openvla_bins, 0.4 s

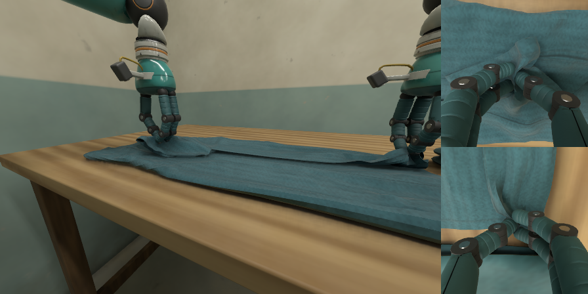R 349 -4 272, 1 97 25, 41 -23 88, 0, tips 0 -6 146, 12 5 147, -12 6 147. L -136 -27 337, 0 97 25, -91 -10 39, 0, tips 0 9 147, 12 -7 148, -12 -7 148. Base. Head 34 15. Camera 115, 0 -97 -26

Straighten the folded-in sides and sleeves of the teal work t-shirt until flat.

130 123 132 128 128 128 0 128 128 128 128 128 128 128 128 128 133 103 133 130 128 128 0 128 128 128 128 128 128 128 128 128 128 128 128 128 128
